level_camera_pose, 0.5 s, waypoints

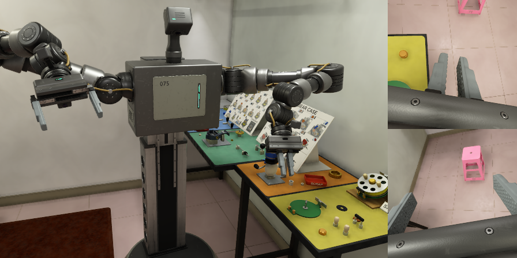R -271 207 636, 49 50 -71, -85 9 -52, 110. L 311 445 846, 2 71 -71, -100 0 -3, 15. Base. Camera 642, 1 34 94, 100 -2 0
R432552409549550429415509448110 L578611461502571429400500497015 B500500500

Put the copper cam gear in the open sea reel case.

L578611462502571429400500497015 B557500499
